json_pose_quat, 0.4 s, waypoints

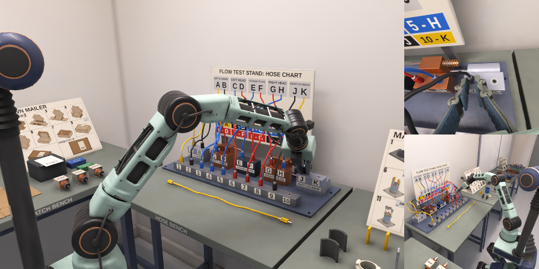R 720 -224 97, 64 16 -75, 25 -97 1, 14. Base. Camera -340 -709 572, 71 64 -29, 66 -75 -4
{"arm": {"position": [0.720, -0.224, 0.097], "rotation": [0.040, -0.927, -0.121, -0.353], "gripper": 0.014}, "base": [0.000, 0.000, 0.000]}

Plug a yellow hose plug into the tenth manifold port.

{"arm": {"position": [0.715, -0.225, 0.103], "gripper": 0.029}}
